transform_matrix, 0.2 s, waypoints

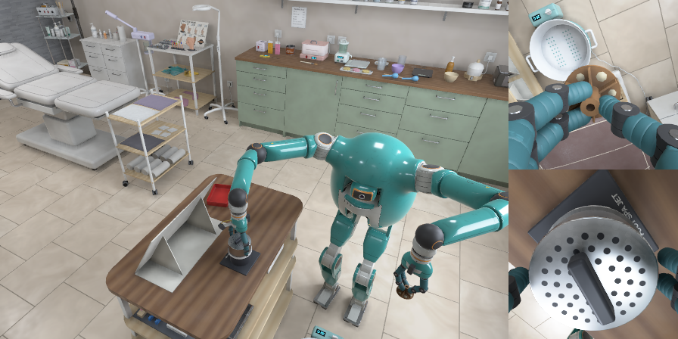R 610 -316 905, 1 1 -100, -47 -88 -1, 103, tips 0 -61 146, 12 59 147, -12 59 147. L 518 299 999, -1 0 -100, 29 96 -1, 4, tips 0 12 145, 12 -9 147, -12 -9 146. Base. Camera 1335 283 1929, -66 -48 -58, -58 81 -1
right matrix: 0.884 -0.468 0.011 0.610 -0.468 -0.884 0.008 -0.316 0.005 -0.012 -1.000 0.905; gripper: 0.103; thumb: 0.000 -0.061 0.146; index: 0.012 0.059 0.147; middle: -0.012 0.059 0.147
left matrix: -0.957 0.289 -0.008 0.518 0.289 0.957 -0.003 0.299 0.007 -0.006 -1.000 0.999; gripper: 0.004; thumb: 0.000 0.012 0.145; index: 0.012 -0.009 0.147; middle: -0.012 -0.009 0.146
base: 0.000 0.000 0.000

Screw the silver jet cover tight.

right matrix: 0.883 -0.470 0.010 0.610 -0.470 -0.883 0.008 -0.316 0.005 -0.012 -1.000 0.905; gripper: 0.086; thumb: 0.000 -0.049 0.146; index: 0.012 0.048 0.147; middle: -0.012 0.049 0.147
left gripper: 0.000; thumb: 0.000 0.000 0.140; index: 0.012 0.002 0.142; middle: -0.012 0.000 0.142
